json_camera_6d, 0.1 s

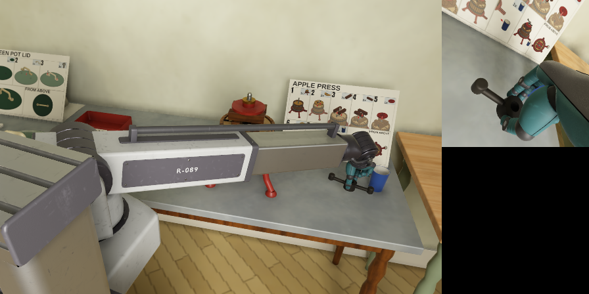R 434 115 1150, -3 84 54, 55 -43 72, 30, tips 15 20 122, 24 64 123, 6 66 123, -8 29 70, -16 30 60. Base. Camera 771, 3 -84 -53
{"arm": {"position": [0.434, 0.115, 1.150], "rotation": [-0.837, -0.316, 0.448, 0.547, -0.434, 0.716], "gripper": 0.030, "thumb": [0.015, 0.020, 0.122], "index": [0.024, 0.064, 0.123], "middle": [0.006, 0.066, 0.123], "ring": [-0.008, 0.029, 0.070], "little": [-0.016, 0.030, 0.060]}, "base": [0.000, 0.000, 0.000]}

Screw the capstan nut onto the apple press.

{"arm": {"position": [0.406, 0.072, 1.136], "rotation": [-0.841, -0.312, 0.441, 0.539, -0.437, 0.720], "gripper": 0.014, "thumb": [0.018, 0.048, 0.112], "index": [0.022, 0.049, 0.119], "middle": [0.005, 0.051, 0.117], "ring": [-0.008, 0.028, 0.066], "little": [-0.016, 0.031, 0.059]}, "base": [0.000, 0.000, 0.000]}
